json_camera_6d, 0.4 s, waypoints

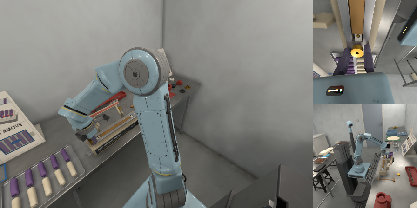R -296 175 538, 1 78 62, 90 26 -34, 35. Base. Camera 550, 0 -78 -62
{"arm": {"position": [-0.296, 0.175, 0.538], "rotation": [0.425, -0.568, 0.705, 0.905, 0.261, -0.336], "gripper": 0.035}, "base": [0.000, 0.000, 0.000]}

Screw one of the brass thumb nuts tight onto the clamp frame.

{"arm": {"position": [-0.298, 0.170, 0.545], "rotation": [-0.168, -0.616, 0.770, 0.986, -0.107, 0.130], "gripper": 0.000}, "base": [0.000, 0.000, 0.000]}
